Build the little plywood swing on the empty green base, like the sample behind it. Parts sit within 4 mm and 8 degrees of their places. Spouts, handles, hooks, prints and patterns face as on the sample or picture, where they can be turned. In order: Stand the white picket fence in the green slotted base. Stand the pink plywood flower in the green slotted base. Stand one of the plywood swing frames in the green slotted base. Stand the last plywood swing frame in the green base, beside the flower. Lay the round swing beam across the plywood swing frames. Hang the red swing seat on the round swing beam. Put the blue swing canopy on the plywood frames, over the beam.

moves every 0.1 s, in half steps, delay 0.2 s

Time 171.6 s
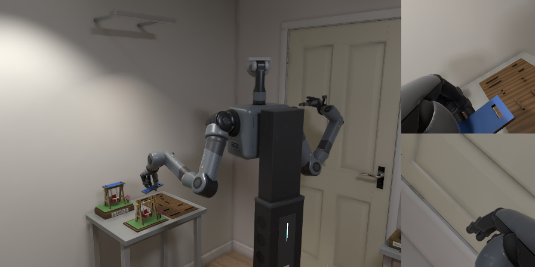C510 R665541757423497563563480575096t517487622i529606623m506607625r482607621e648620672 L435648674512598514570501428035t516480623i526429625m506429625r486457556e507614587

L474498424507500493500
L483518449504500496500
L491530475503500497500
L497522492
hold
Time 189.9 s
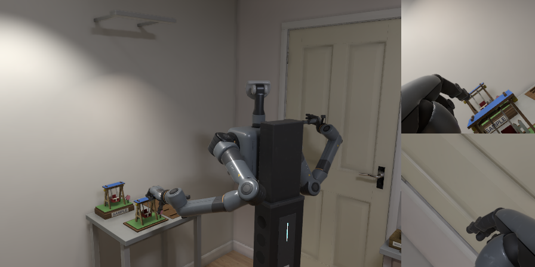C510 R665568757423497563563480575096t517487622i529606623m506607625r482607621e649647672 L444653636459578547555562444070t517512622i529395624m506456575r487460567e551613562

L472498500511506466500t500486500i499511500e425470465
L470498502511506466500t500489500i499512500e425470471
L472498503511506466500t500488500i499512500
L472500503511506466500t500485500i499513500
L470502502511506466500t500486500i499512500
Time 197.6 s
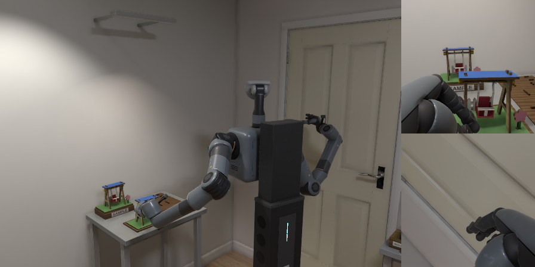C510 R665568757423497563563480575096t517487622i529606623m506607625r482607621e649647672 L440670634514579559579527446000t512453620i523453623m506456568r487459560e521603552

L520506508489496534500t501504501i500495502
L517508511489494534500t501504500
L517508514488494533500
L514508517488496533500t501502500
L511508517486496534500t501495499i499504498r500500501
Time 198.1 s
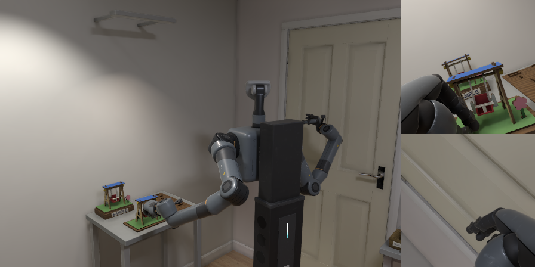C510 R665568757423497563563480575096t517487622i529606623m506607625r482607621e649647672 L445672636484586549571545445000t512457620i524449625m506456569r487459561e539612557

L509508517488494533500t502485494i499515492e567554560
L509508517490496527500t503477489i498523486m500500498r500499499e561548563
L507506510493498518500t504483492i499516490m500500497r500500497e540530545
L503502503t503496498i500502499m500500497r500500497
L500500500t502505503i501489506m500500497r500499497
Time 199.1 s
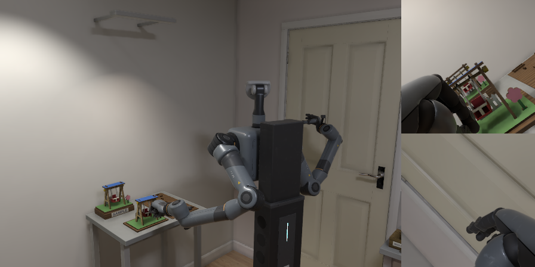C510 R665568757423497563563480575096t517487622i529606623m506607625r482607621e649647672 L446674640459582539559557442000t511454619i524451624m506455565r486457557e554624571

Lt544463470i508421473m500430556r498462561
Lt525456461i507439467m500395524r492407542
Lt501461466m500409489r491399506
Lt494476480i501495495m500461485r494441488
Lt494491494i500502502m500494495
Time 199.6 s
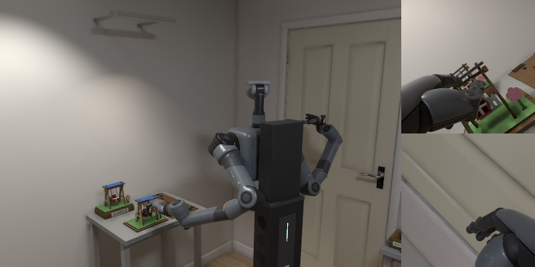C510 R665568757423497563563480575096t517487622i529606623m506607625r482607621e649647672 L446674640459582539559557442031t563410581i533360599m506364616r481381616e554624571

Lt497501504i499509510m500525514r501510506
Lt495509512i498514513m500579507r505556513
Lt489516516i497525518m500599468r508592484
Lt480518516m500575445r506582452
Lt482514509i498514508r503544444
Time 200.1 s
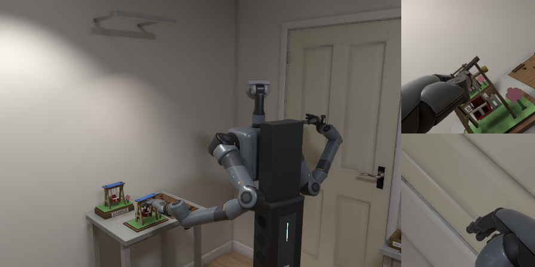C510 R665568757423497563563480575096t517487622i529606623m506607625r482607621e649647672 L446674640459582539559557442000t555406582i532370609m506409625r482398619e554624571

Lt490507504i499506502
Lt497504502i500504501m500500493r500500489
Lt499501501m500499494r500499494
L490508504t499501501
L477522512t499500499
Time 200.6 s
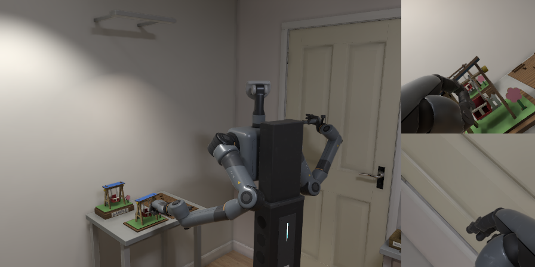C510 R665568757423497563563480575096t517487622i529606623m506607625r482607621e649647672 L446674640459582539559557442000t536423595i530390621m506460567r487463562e554624571

L469536520503500500500
L465544524
L471540524
L480532517
L490522510
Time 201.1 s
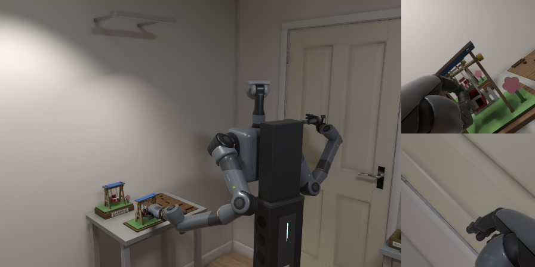C510 R664568757423497563562480575096t517487622i529606623m506607625r482607621e649647672 L439682645459582541559558443000t535422594i529390621m506460564r487463559e548631575

L496514504
L497510500
L499510499
L500512497
L500512497
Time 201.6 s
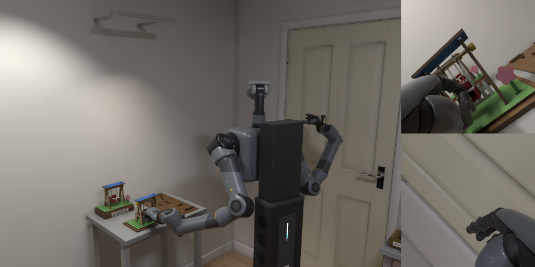C510 R665568757423497563563480575096t517487622i529606623m506607625r482607621e649647672 L437687647459582541558558443000t535422594i530389620m506460564r487463559e545635579

L499514496i500503501
L499516496
L499516496499500499500
Li499506503
hold
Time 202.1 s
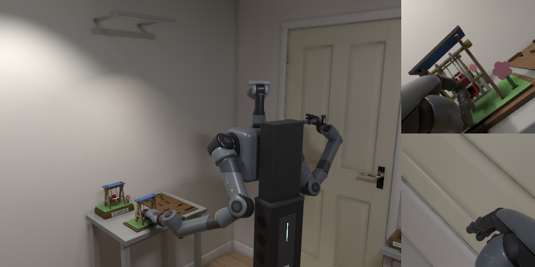C510 R665568757423497563563480575096t517487622i529606623m506607625r482607621e649647672 L437689646459581541558558443000t535422594i530383618m506460564r487463559e545637581

L500508497i499509504
L500504497
L500498500i499511505
L500494500i499512505
L500492500i499513505
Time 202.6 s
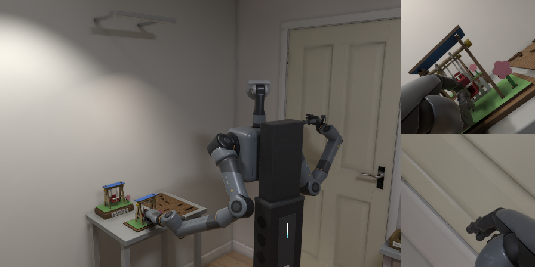C510 R665568757423497563563480575096t517487622i529606623m506607625r482607621e649647672 L437688646459581541558558443000t535422594i530385618m506460564r487463559e545636580

L501492501i499513504
L503492500
L506490497
L508486494i500504501
L507486496i500502501
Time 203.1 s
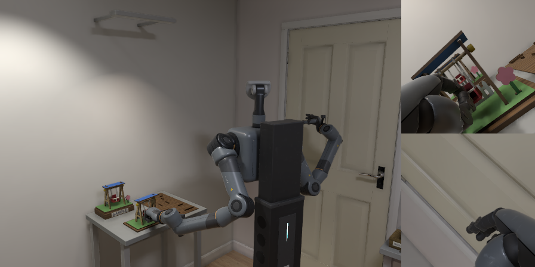C510 R665568757423497563563480575096t517487622i529606623m506607625r482607621e649647672 L438686646459582540558557443000t535422594i529397623m506460564r487463559e546634578

hold
L500498500i501493498
Li501492497
Li501492497
hold
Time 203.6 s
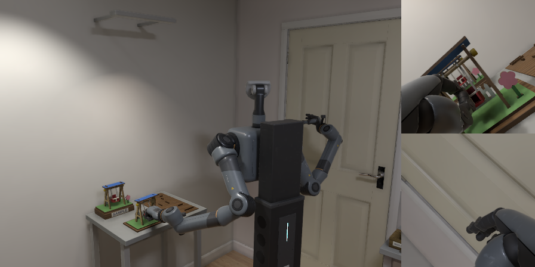C510 R665568757423497563563480575096t517487622i529606623m506607625r482607621e649647672 L439684645459582540558557443000t535422594i529394622m506460564r487463559e546633576

Li500498500
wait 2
L500498500
L500496500
L500492500
L500490500
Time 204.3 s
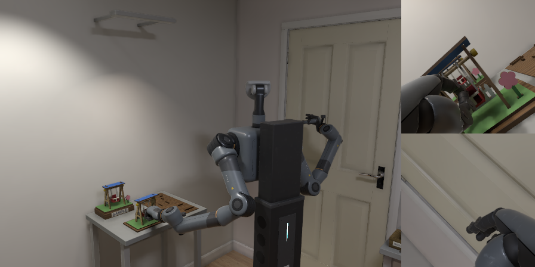C510 R665568757423497563563480575096t517487622i529606623m506607625r482607621e649647672 L439684646459582540558557443000t535422594i530390621m506460564r487463559e546633576

hold
hold
L501498499
L507492493
L513484484
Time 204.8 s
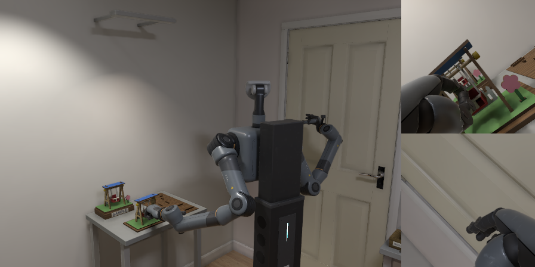C510 R665568757423497563563480575096t517487622i529606623m506607625r482607621e649647672 L439682645459582540558557442000t535422594i530390621m506460564r487463559e546632575

L520482472503502503500
L522484463506504506500
L519492463509504508500e541502526
L515498467509504508500e531508528
L508502480e516504515
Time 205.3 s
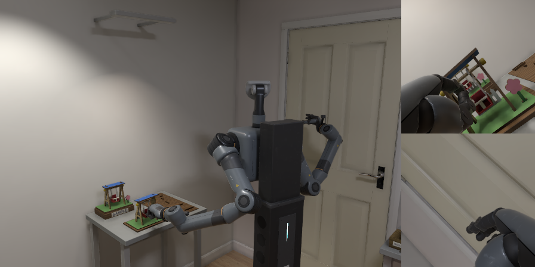C510 R665568757423497563563480575096t517487622i529606624m506607625r482607621e649647672 L444678638457579544555562444000t535422594i530390621m506460564r487463559e554629577

L501502493
hold
hold
hold
R500492500e500492500 L500492500e500492500
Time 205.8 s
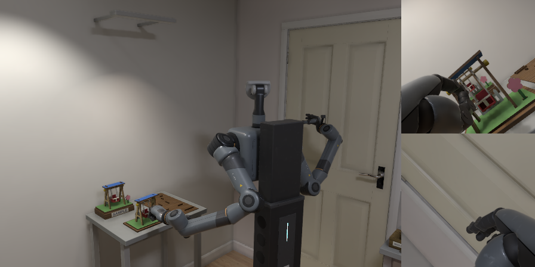C510 R665568757423497563563480575096t517487622i529606623m506607625r482607621e649647672 L445678636456577546553564444000t535422594i530390621m506460564r487463559e556630578

R500478500e500478500 L500478500e500478500
R500464500e500464500 L500464500e500464500
R500452500e504456501 L500454500e500456497
R500448500e510452501 L500446500e501454496
R500454500e506456500 L500452500e500458497
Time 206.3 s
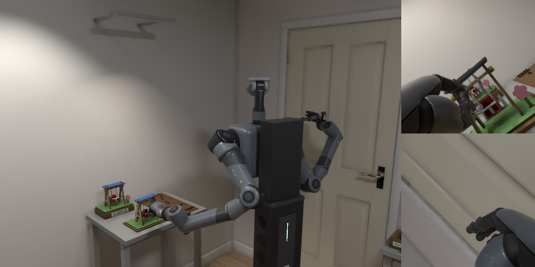C510 R665562757423497563563480575096t517487622i529606623m506607625r482607621e649643672 L445672636456577546553564444000t535422594i530390621m506460564r487463559e556625578

R500460500e500460500 L500460500e500460500
R500460500e500460500 L500462500e499460501
R500458500e500460500 L499460501e500460500
R500460500e497460500 L500460500e499460501
R500460500e497460500 L500460500e500460500
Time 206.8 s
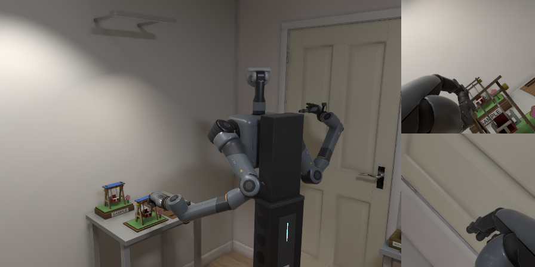C510 R665548757423497563563480575096t517487622i529606623m506607625r482607621e651629672 L445658636456577546553564444000t535422594i530390621m506460564r487463559e556611578

R500464500e496460499 L500464500e500462503
R500474500e486466497 L500474500e499468507
hold
hold
hold
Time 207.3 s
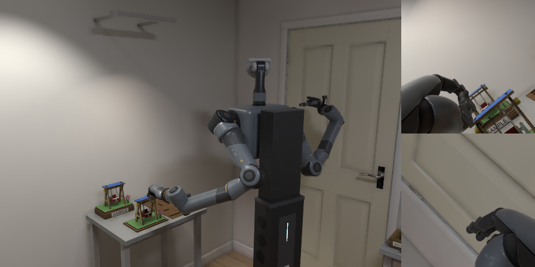C510 R665541757423497563563480575096t517487622i529606623m506607625r482607621e648620672 L445651636456577546553564444000t535422594i530390621m506460564r487463559e556602579

hold
R500498500 L500498500
hold
Lt500507508i500501500m500501504
Lt497528523i500502501m500498525r500499501
Lt491564531i499506503m500473552r500499504
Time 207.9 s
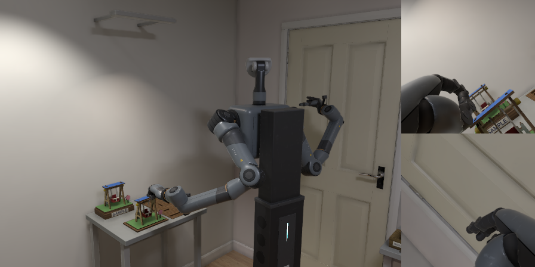C510 R665541757423497563563480575096t517487622i529606623m506607625r482607621e649620672 L445651636456577546553564444000t535423595i530390621m506460565r487463559e556602579

Lt486576522i500502502m500440554r500499505
Lt485563507i500504502r500499505
Lt489534497i500501500m500462510r500498504
Lt494517495m500481499
Lt497507498i500499500m500489499
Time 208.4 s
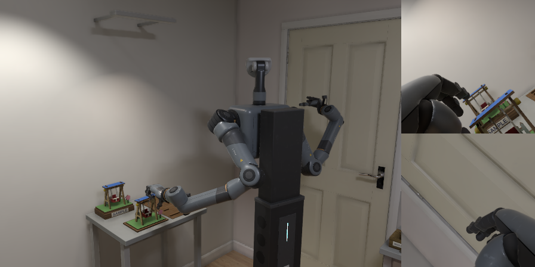C510 R665541757423497563563480575096t517487622i529606623m506607625r482607621e649620672 L445651636456577546553564444090t520506624i529395624m506404625r487461565e556602579

hold
hold
hold
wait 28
L499494513493500493500t500490502i500503501m500504500
L499488527486500486500t500485501i499509501m500510500
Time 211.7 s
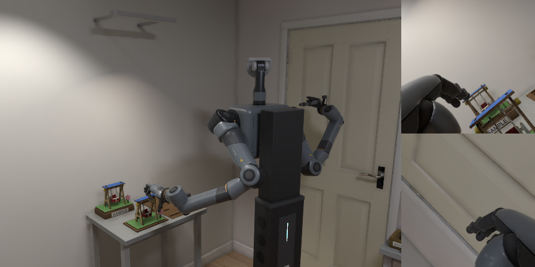C510 R665541757423497563563480575096t517487622i529606623m506607625r482607621e649620672 L445651636456577546553564444096t517513622i529394624m506393624r487460567e556602579

L499488538480500480500t500484501i499511501m500513500
L500492542477500478500t500488500i499512500m500512500
L500494540479500479500t500495500i499511500m500512500
L500494537481502482500i499506500m500506500
L500494537481502482500t500490500m500504500r500500499
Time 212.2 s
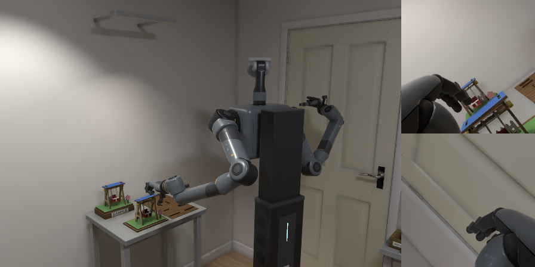C510 R665541757423497563563480575096t517487622i529606623m506607625r482607621e649620672 L445649643469589533562545436070t517495624i528408625m506407624r487460567e532585556

L500494540479500482500t500497500i500502500m500502500r500500501e322384505
L500496545477500480500t500495500m500503500r500499500e336396536
L500496545474502478500t501487499i499509500m500509499r500500498e352406562
L500496545474502478500t500501500i500499500m500501500r500500499e378418573
L503504540479500482500i500501500m500500501r500500501e410448569
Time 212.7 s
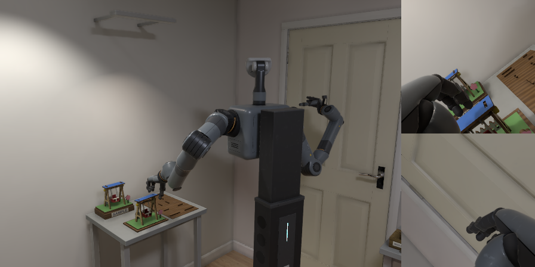C510 R665541757423497563563480575096t517487622i529606623m506607625r482607621e649620672 L446648653487598515568520429058t517489624i527414625m506414624r487459567e487556559

L502512530483500486500m500498501e440476556
Lr500500501
L500500503t500502500
L500498500500500500500
L500500500
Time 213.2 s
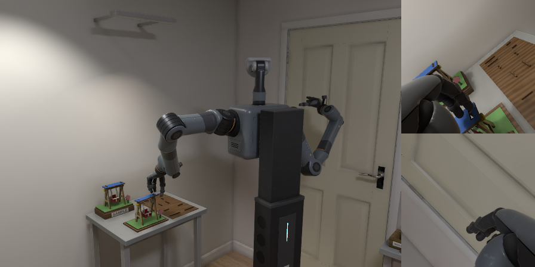C510 R664541757423497563563480575096t517487622i529606623m506607625r482607621e649620672 L446650660500600500569500427057t517490624i527416625m506416625r487459567e473548570

hold
hold
L499506501
L500514500
L500514500
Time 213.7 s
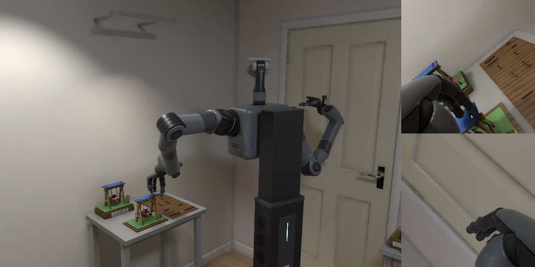C510 R664541757423497563563480575096t517487622i529606624m506607625r482607621e649620672 L446650660500600500569500427058t517490624i527416625m506416625r487460567e473549571

L500510500
L500508500
L500508500
L499508499
L499506499
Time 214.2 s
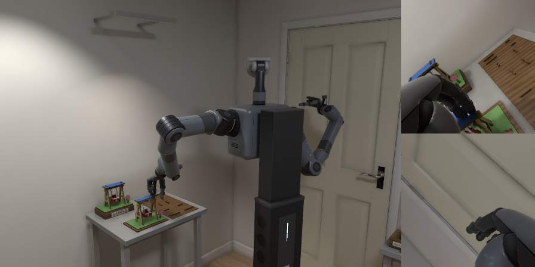C510 R665541757423497563563480575096t517487622i529606623m506607625r482607621e649620672 L446653660500600500569500427058t517490624i527416625m506416625r487460567e473551571

L499506501
L500506500
L500508497m500499500
L499510499
hold
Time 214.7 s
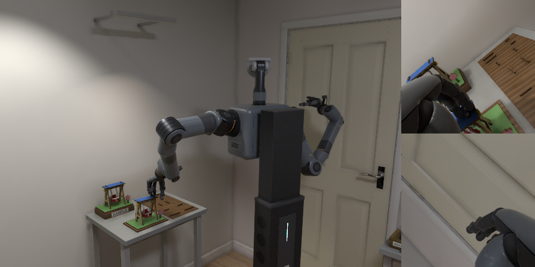C510 R665541757423497563563480575096t517487622i529606623m506607625r482607621e649620672 L446654660500600500569500427057t517491624i527416625m506417625r487460567e473553571

Lm500498501
L500502497
L500496497
L497484497m500498501
L491472494
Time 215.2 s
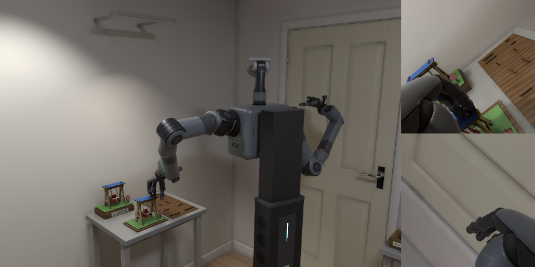C510 R665541757423497563563480575096t517487622i529606623m506607625r482607621e649620672 L446655660499600500569500427058t517491624i527416625m506416624r487460567e473553571

L474480475m500500499
L453492454e531498471
L443500444m500501500e536512469
L444500445500498500500e527504479
L454500455e521502481
